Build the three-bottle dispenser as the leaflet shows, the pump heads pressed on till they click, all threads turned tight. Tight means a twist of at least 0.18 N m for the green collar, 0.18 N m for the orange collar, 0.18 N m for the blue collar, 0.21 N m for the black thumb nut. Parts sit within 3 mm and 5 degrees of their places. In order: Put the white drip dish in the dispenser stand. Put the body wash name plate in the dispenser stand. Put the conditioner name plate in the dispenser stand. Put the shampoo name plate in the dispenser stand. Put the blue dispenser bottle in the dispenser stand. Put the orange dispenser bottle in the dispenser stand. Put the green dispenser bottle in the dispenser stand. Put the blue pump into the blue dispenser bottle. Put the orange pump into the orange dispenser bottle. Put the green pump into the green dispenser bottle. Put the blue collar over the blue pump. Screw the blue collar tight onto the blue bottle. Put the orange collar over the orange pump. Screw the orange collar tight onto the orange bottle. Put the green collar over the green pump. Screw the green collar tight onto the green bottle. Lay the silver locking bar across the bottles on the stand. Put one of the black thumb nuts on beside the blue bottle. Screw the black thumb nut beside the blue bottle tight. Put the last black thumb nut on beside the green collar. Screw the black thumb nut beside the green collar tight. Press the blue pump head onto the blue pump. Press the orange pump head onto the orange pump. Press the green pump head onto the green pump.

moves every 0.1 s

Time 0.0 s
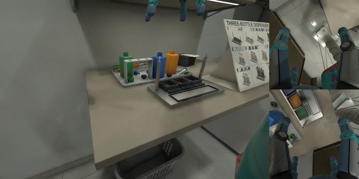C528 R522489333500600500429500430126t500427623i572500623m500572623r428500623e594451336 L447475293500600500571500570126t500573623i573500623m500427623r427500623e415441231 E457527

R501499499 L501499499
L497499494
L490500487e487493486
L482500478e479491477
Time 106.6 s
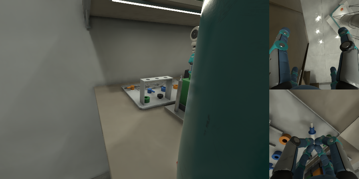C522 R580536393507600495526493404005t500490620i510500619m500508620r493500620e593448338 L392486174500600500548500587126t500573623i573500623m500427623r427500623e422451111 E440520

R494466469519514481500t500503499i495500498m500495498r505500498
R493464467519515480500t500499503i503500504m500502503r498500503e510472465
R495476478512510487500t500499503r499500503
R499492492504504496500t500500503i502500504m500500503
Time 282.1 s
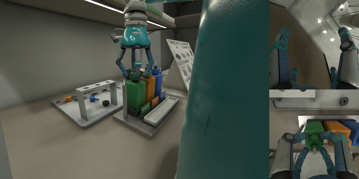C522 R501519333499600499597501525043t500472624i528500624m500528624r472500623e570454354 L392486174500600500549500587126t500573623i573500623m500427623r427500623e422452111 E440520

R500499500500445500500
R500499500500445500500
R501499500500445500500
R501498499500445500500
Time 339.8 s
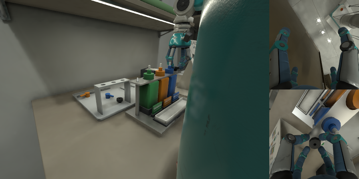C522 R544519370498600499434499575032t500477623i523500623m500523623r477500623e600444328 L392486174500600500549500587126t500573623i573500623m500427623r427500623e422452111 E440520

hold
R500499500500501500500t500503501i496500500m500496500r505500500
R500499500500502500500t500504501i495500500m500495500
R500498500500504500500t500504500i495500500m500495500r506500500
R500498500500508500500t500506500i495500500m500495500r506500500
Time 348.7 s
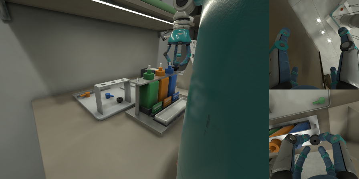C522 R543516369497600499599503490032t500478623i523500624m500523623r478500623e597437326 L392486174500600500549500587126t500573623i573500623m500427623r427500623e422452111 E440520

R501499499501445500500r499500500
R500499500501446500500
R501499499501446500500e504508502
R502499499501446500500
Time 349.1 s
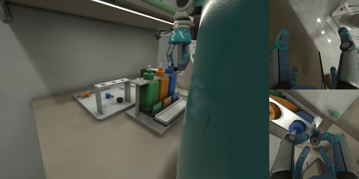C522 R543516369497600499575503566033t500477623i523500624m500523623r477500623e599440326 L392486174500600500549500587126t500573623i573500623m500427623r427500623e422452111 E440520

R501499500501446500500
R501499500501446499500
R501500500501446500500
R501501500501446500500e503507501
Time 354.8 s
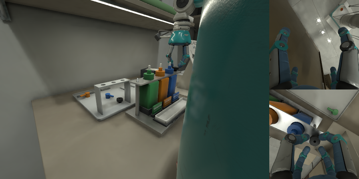C522 R543517369498600499581503558033t500477623i523500623m500524624r477500623e599440327 L392487174500600500549500587126t500573623i573500623m500427623r427500623e422452111 E440520

R501499500501446500500
R501499500501445500500
R501499500501446500500
R501500500501445500500e503507501
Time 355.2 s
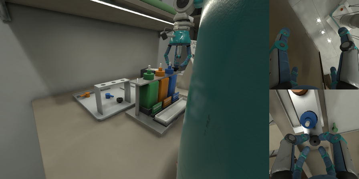C522 R543517369498600499514501599033t500477623i523500623m500524624r477500623e600442327 L392487174500600500549500587126t500573623i573500623m500427623r427500623e422452111 E440520

R501502500501446500500
R501505500501446500500
R500506500501450500500
R500503500501468500500
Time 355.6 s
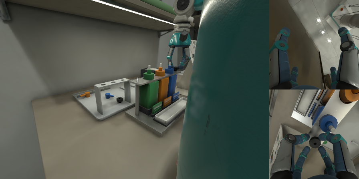C522 R543519370498600499440499580033t500477623i523500623m500524624r477500623e601444328 L392486174500600500549500587126t500573623i573500623m500427623r427500623e422452111 E440520

hold
R501499500500498500500
hold
R500499500
Rt500504500i496500500m500495499r504500500
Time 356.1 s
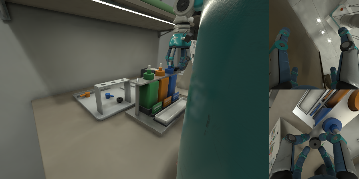C522 R544519370498600499432499573033t500477623i523500623m500524624r477500623e601444328 L392486174500600500549500587126t500573623i573500623m500427623r427500623e422452111 E440520

R500499500500501500500t500505500m500494499r505500500
R500499500500503500500t500505500i495500500m500494500r505500500
R500499500500504500500t500505500i495500500m500495500r505500500
R501499499500508500500t500505500i495500500m500501500r505500500
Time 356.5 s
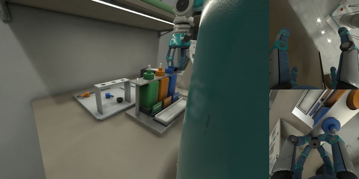C522 R543519370498600499434499575024t500482623i520500623m500519624r482500623e600444328 L392486174500600500549500587126t500573623i573500623m500427623r427500623e422452111 E440520

R501499499500526500500t500501499i498500499m500497499r502500499e500501500
R501499499499544500500t500506496i490500495m500488494r510500495
R500499500499553500500t500511494i482500490m500478489r518500490
R500499500499555500500t500515492i477500487m500475486r522500487
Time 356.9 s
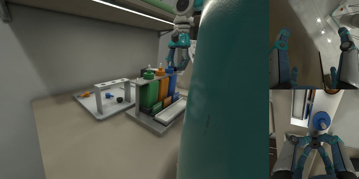C522 R543519369498600499484501599021t500484622i518500623m500518623r484500623e600443328 L392486174500600500549500587126t500573623i573500623m500427623r427500623e422452111 E440520

R500498499499555500500e499497500
R500498500499555500500
R500498500499555500500
R500498500500555500500
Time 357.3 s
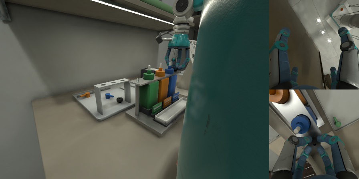C522 R543520369498600499561502579020t500484622i518500623m500518623r484500622e599442328 L392487174500600500549500587126t500573623i573500623m500427623r427500623e422452111 E440520

R500498500500555500500
R500498500499555501500e498497499
R500498500499555501500
R500498500499555500500
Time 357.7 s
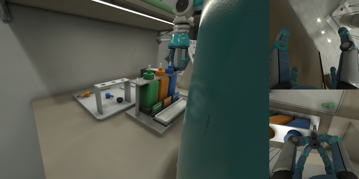C522 R543519369497600499600503509020t500484622i518500623m500518623r484500623e598439327 L392486174500600500549500587126t500573623i573500623m500427623r427500623e422452111 E440520

R500498500499555500500
R500498500499555500500e498496499
R500497500499555500500
R500497500499551500500
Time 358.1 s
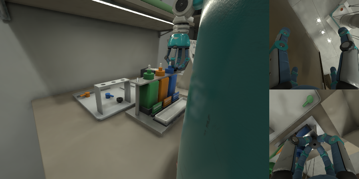C522 R543519370498600499575501434020t500484622i518500623m500518623r484500623e596437327 L392486174500600500549500587126t500573623i573500623m500427623r427500623e422452111 E440520

R500498500500532500500
R500497500500512500500
hold
hold
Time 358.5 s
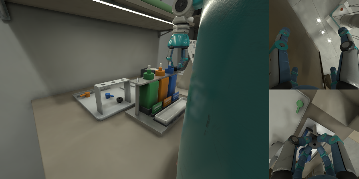C522 R543519370498600499552500415020t500484622i518500623m500518623r484500623e595436327 L392486174500600500549500587126t500573623i573500623m500427623r427500623e422452111 E440520

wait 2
Ri478501488r521501488
R500496499i478501488r521501488
Rt500513493i478501488r521501488
Ri478501488r521501488
Ri478502488r521502488
Ri478502488r521502488
R500495499500499501500t500507497i488501495m500488495r511501495
R500494499500498501500t500499500i499500500m500499500r501500500
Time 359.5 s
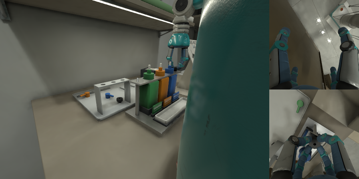C522 R543519370497600499553501415021t500484623i518500623m500519623r483500623e595436327 L392486174500600500549500587126t500573623i573500623m500427623r427500623e422452111 E440520

R500493499501496500500t500499500i501500500m500501500r499500500
R500494499501493500500t500498499i502500499m500502499r498500499
R500495499500481500500t500497499i503500499m500503499r496500499
R501495500500462500500t500496500e505507500
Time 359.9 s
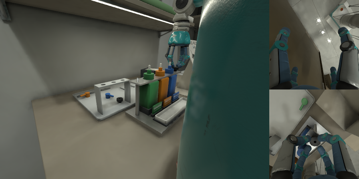C522 R543517370497600499571502429027t500481622i521500623m500521623r481500622e596436326 L392486174500600500549500587126t500573623i573500623m500427623r427500623e422452111 E440520

R501495499501450500500t500496500r496500500e506508500
R501497499501446500500t500497501r497500501e505507501
R501499498501446499500
R501499499501446500500
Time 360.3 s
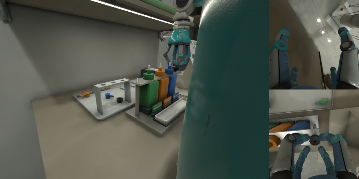C522 R543516369497600499600503502032t500477623i522500623m500523623r477500623e598439326 L392486174500600500549500587126t500573623i573500623m500427623r427500623e422452111 E440520

R501499500501446500500i501500500
R501499500501446500500
R501499499501446500500e504508501
R501499500501446500500
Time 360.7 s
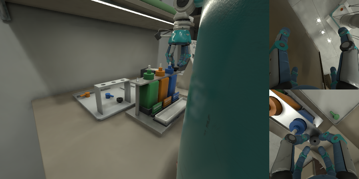C522 R543516369497600499568502573032t500477623i523500623m500523623r477500623e599441327 L392486174500600500549500587126t500573623i573500623m500427623r427500623e422452111 E440520

R501499500501445500500
R501499500501446500500
R501500500501446500500
R501502500501445500500e502507502
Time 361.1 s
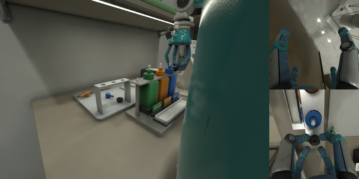C522 R543516370498600499494501600032t500477623i523500623m500523623r477500623e600443327 L392486174500600500549500587126t500573623i573500623m500427623r427500623e422452111 E440520

R500503500501445500500
R500505500501446500500
R500505500501458500500
R500502500500479500500
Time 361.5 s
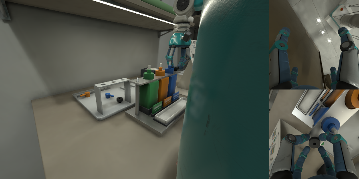C522 R543519370498600499433499574032t500477623i523500623m500523623r477500623e601445328 L392486174500600500549500587126t500573623i573500623m500427623r427500623e422452111 E440520

hold
hold
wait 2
R501500500
hold
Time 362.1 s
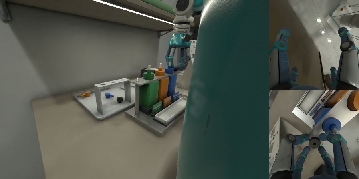C522 R543519370498600499432499573032t500477623i523500623m500523623r477500623e601445328 L392486174500600500549500587126t500573623i573500623m500427623r427500623e422452111 E440520

R501500499
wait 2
Ri500500501
Rt500505500i496500500m500496500r505500500
R500499500501501500500
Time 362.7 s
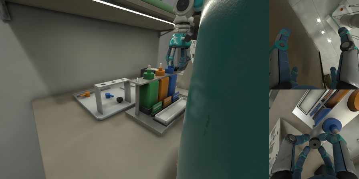C522 R543519370498600499432499573029t500479623i522500623m500522623r479500623e601445328 L392486174500600500549500587126t500573623i573500623m500427623r427500623e422452111 E440520

R500499500501503500500t500505500i495500500m500496500r506500500
R500499500500505500500t500505500i495500500m500501500r506500500
R501499500499516500500t500505500i500500501m500501500r501500500
R501499500499536500500t500504498i495500497m500493497r507500497e500500501
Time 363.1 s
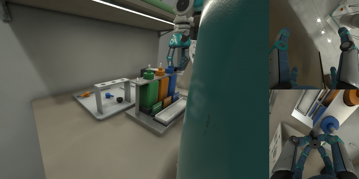C522 R544519370498600499447500585024t500484624i520500624m500521623r482500624e600445328 L392486174500600500549500587126t500573623i573500623m500427623r427500623e422452111 E440520

R500499500499550500500t500508495i485500492m500484493r515500492
R499499500499554500500t500510494i482500490m500482492r517500491
R499498500499555500500i483500492m500485493r515500492
R499498500500555500500e498497499
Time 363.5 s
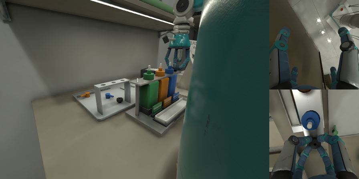C522 R543520369498600499524502597021t500484623i518500623m500519622r484500623e600443328 L392487174500600500549500587126t500573623i573500623m500427623r427500623e422452111 E440520

R500498500500555500500i483500492m500485493r516500492
R500498500499555500500t500511494i482500491m500483492r517500491
R500498500499555500500t500512493i480500489m500481491r519500489
R500498500499555500500t500513492i479500488m500480490r520500488e499497500
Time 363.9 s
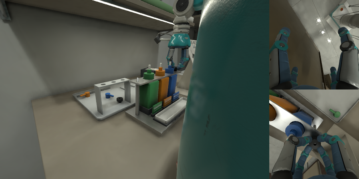C522 R543519369498600499587502548021t500484622i518500623m500518622r484500623e599441327 L392486174500600500549500587126t500573623i573500623m500427623r427500623e422452111 E440520

R500498500499556500500t500514492i478500487m501479489
R500497501499555501500r521500488
R500497501500556500500m501479489
R501497500500556500500
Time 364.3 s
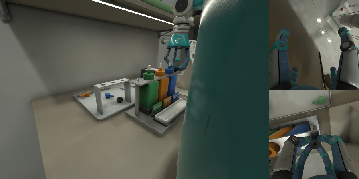C522 R543520369498600499595502470021t500485622i518500622m500519622r484500623e597439328 L392486174500600500549500587126t500573623i573500623m500427623r427500623e422452111 E440520

R501497500499548500500e499497499
R500499500500488500500
Ri479499488m501479489r521499487
hold
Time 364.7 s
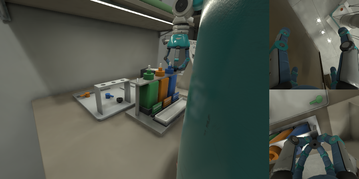C522 R543520370498600499595502470020t500485622i518500622m500518622r484500623e597439328 L392486174500600500549500587126t500573623i573500623m500427623r427500623e422452111 E440520

hold
hold
R500499500500507500500
R500499500500513500500i478499488m501480489r521499488
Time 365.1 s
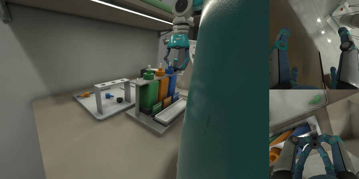C522 R543520370498600499593502463020t500485622i518500622m500518622r484500623e597439328 L392487174500600500549500587126t500573623i573500623m500427623r427500623e422452111 E440520

R500499500500513500500i479499488m501480489r521499488
R500498500500511500500i478499488m501480489r521499488
Ri479499488m501479489r521499488
Ri479499488m501479489r521499488
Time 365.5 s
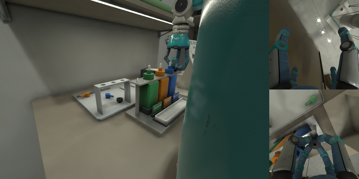C522 R543520370498600500588501452020t500485622i518500622m500518622r484500623e597438328 L392486174500600500549500587126t500573623i573500623m500427623r427500623e422452111 E440520

R500499500500501500500i478498488m501479489r521498488
Ri478498488m501479489r521498488
Ri479498488m501479489r521498488
Rt500510495i484499492m501484493r516499492
Rt500503499i494500498m500494498r506500498
Rt500499500i501500500m500501500r499500500
Rt500498500i502500500m500502500r498500500
Rt500497500i503500500m500503500r497500500
R501499499t500496500i503500500m500503500r497500500
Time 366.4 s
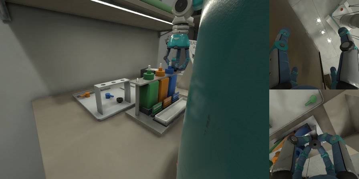C522 R543520370498600500587501451026t500482623i520500623m500521623r481500623e596438328 L392486174500600500549500587126t500573623i573500623m500427623r427500623e422452111 E440520

R501499499
Rt500497500i501500500r496500500
Rt500498500i501500500
Rt500498500
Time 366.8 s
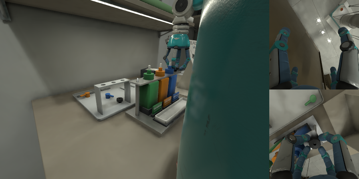C522 R543520370498600500587501451032t500478623i523500623m500523623r478500623e597438328 L392486174500600500549500587126t500573623i573500623m500427623r427500623e422452111 E440520

hold
Ri501500500r499500500
R500497500
R499489502
R497479504500500501500
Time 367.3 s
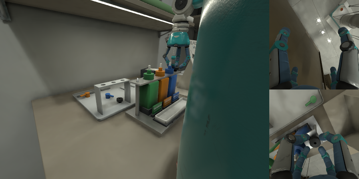C522 R542517370498600499587501451033t500477623i524500623m500523623r477500623e597438327 L392486174500600500549500587126t500573623i573500623m500427623r427500623e422452111 E440520

R490472507499502503500
R481470509499503505500t500499500
R466479506499504507500
R454490501500504508500
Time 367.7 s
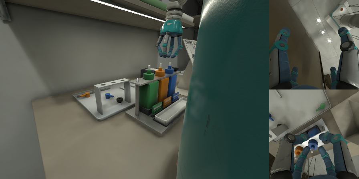C522 R531507373490599498584508447034t500476623i524500623m500523623r476500623e595439330 L392486174500600500549500587126t500573623i573500623m500427623r427500623e422452111 E440520

R448499498504502508500
R448504496508500507500
R448507495514500506500
R449511496519500504500
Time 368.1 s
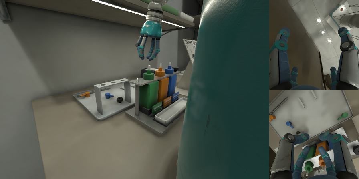C522 R508509371480597513583524449034t500476623i524500623m500523623r476500623e588444340 L392486174500600500549500587126t500573623i573500623m500427623r427500623e422452111 E440520

R450514497523502500500
R449517498525505497500
R451519500525510494500e437546543
R452521500524514491500e420548537
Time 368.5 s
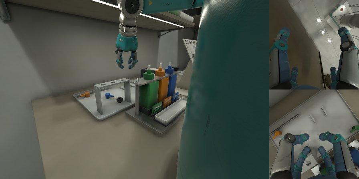C522 R487517370489587548580537452034t500476623i524500623m500523623r476500623e568459356 L392486174500600500549500587126t500573623i573500623m500427623r427500623e422452111 E440520

R452521499519520488500e406539524
R455524498512525485500e401529508
R463525495504528482500e407517493
R472527490498529482500e418510484
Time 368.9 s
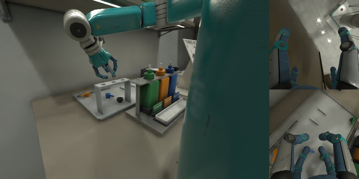C522 R470528369530577557565527429034t500476623i524500623m500523623r476500623e527472360 L392486174500600500549500587126t500573623i573500623m500427623r427500623e422452111 E440520

R483528486495530483500e432508478 Le500499500
R493529482493530484500e445511477
R505527479492527485500e461509480
R514523478492523487500e476508486
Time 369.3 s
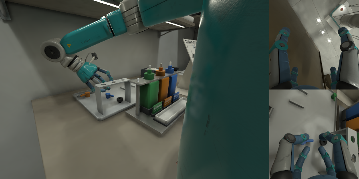C522 R470540360567568529534506406034t500476623i524500623m500524623r476500623e503476350 L392486174500600500549500587126t500573623i573500623m500427623r427500623e422452111 E440520

R518515482493518490500e488503492
R517509486494513493500e496501497
R511503492496507497500
hold
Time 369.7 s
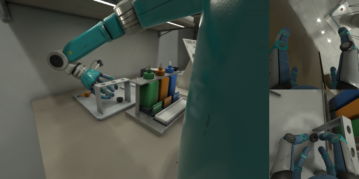C522 R476544355577563513518497402034t500476623i524500623m500524623r476500623e500476348 L392486174500600500549500587126t500573623i573500623m500427623r427500623e422452111 E440520

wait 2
Rt500502501m500505500r504500501
Rr505500500
Rt500502500m500505500r509500497
Rm500505500r509500496
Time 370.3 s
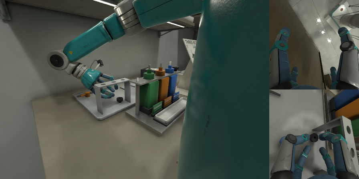C522 R476544355576563513519497402036t500478623i524500623m500528623r481500623e500476348 L392486174500600500549500587126t500573623i573500623m500427623r427500623e422452111 E440520

Rr509500496
Rr508500496
Rr508500495
Rr508500495
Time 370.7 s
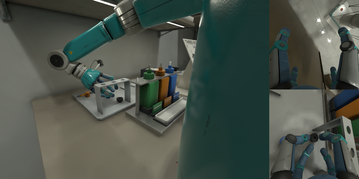C522 R476544355576563513519497402039t500478623i524500623m500531623r491500618e500476348 L392486174500600500549500587126t500573623i573500623m500427623r427500623e422452111 E440520

Rr508500495
Rr508500495
Rr507500494
Rr507500494
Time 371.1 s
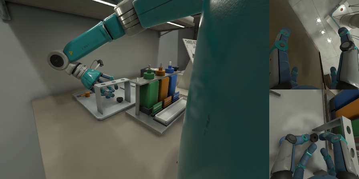C522 R476544355576563513519497402039t500478623i524500623m500531623r500500612e500476348 L392486174500600500549500587126t500573623i573500623m500427623r427500623e422452111 E440520

Rr505500498
Rr506500494
Rr506500494
Rr506500493
